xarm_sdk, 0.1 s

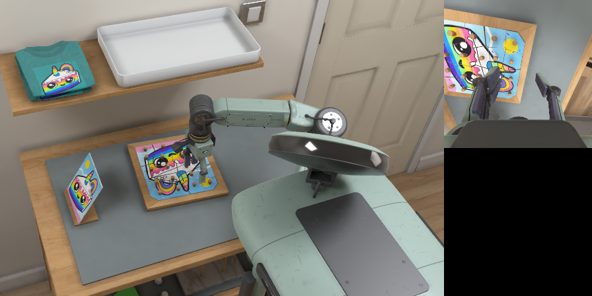R 597 86 129, 1 -1 -100, -100 -6 -1, 69. Base. Camera -505 615 1463, 62 -34 -71, -40 -91 9
arm.set_servo_cartesian([596.6, 86.4, 128.6, -179.5, -0.4, -86.5])
arm.set_gripper_position(488)
base.move(0.0, 0.0, 0.0)

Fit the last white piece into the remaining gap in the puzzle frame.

arm.set_servo_cartesian([580.2, 89.2, 151.1, -180.2, -0.2, -90.8])
arm.set_gripper_position(564)
